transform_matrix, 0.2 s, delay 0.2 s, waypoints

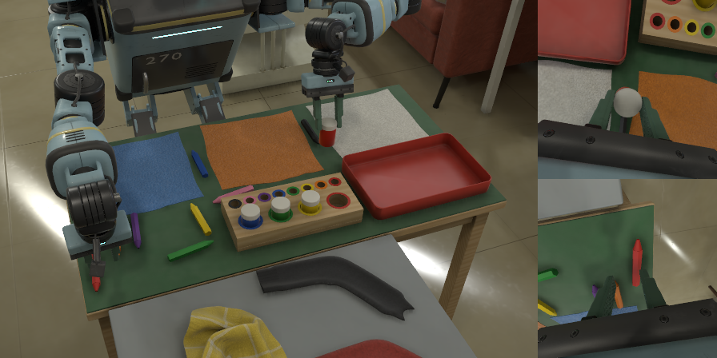R 665 -311 815, -29 -2 -96, 6 -100 0, 37. L 462 255 852, 34 -5 -94, -13 -99 1, 38. Base. Camera 1518 -304 1731, -70 27 -67, 35 94 1
right matrix: 0.954 0.063 -0.293 0.665 0.059 -0.998 -0.023 -0.311 -0.294 0.004 -0.956 0.815; gripper: 0.037
left matrix: 0.931 -0.126 0.343 0.462 -0.116 -0.992 -0.049 0.255 0.346 0.006 -0.938 0.852; gripper: 0.038
base: 0.000 0.000 0.000

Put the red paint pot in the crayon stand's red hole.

right matrix: 0.954 0.063 -0.293 0.664 0.059 -0.998 -0.023 -0.311 -0.294 0.005 -0.956 0.815
left matrix: 0.932 -0.126 0.340 0.509 -0.114 -0.992 -0.053 0.238 0.344 0.011 -0.939 0.892; gripper: 0.034
